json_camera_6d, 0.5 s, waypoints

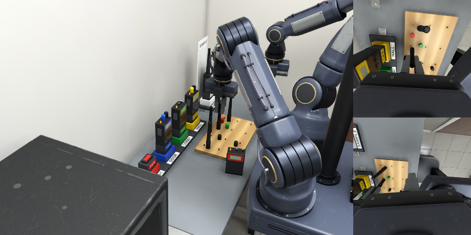R 354 -106 1318, 0 85 52, 96 15 -24, 0. L 166 -29 1324, -1 85 52, 90 24 -38, 11. Base. Camera 763, 1 -86 -52
{"right": {"position": [0.354, -0.106, 1.318], "rotation": [0.285, -0.499, 0.818, 0.959, 0.152, -0.241], "gripper": 0.000}, "left": {"position": [0.166, -0.029, 1.324], "rotation": [0.445, -0.462, 0.767, 0.896, 0.236, -0.377], "gripper": 0.011}, "base": [0.000, 0.000, 0.000]}

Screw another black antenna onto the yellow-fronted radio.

{"right": {"position": [0.350, -0.106, 1.319], "rotation": [0.285, -0.500, 0.818, 0.959, 0.152, -0.241], "gripper": 0.027}, "left": {"position": [0.165, -0.047, 1.311], "rotation": [0.441, -0.463, 0.769, 0.898, 0.233, -0.374], "gripper": 0.000}, "base": [0.000, 0.000, 0.000]}
